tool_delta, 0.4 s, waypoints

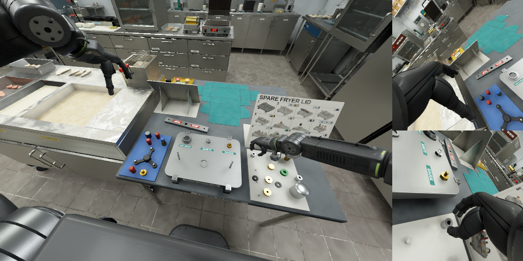R 306 576 356, 0 100 0, -52 0 85, 29, tips 13 18 104, 20 60 106, 5 60 105, -9 33 55, -18 33 50. L -243 218 388, 0 100 0, -18 0 -98, 81, tips 13 11 103, 20 -89 104, 5 -90 105, -9 -34 56, -18 -33 50. Base. Camera 1442, 0 76 65, 100 0 0

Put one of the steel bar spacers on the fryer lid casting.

R500501533500500500501t500499500i500500500m500500500r500500501l500500500 L500500500t500500500i500500500m500500500l500500500 B500500500
